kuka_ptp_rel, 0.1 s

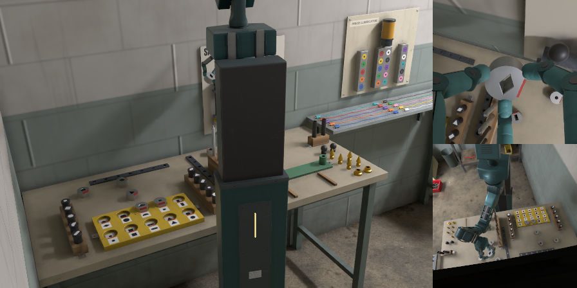R joints 22 49 108 86 -113 131, 550 3 408, 39 40 -83, 7 -91 -40, 43, tips 0 -28 152, 27 15 152, -26 15 152. Torso joints 707. Base. Camera -1433 354 990, 89 -16 -42, -20 -98 -3

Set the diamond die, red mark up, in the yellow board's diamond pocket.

PTP_REL {A1 -3.72, A2 1.66, A3 -0.10, A4 0.28, A5 0.03, A6 -1.45}
GRIP(27.9)
SET_middle({middle_x 0.0, middle_y 1.0, middle_z -1.0})
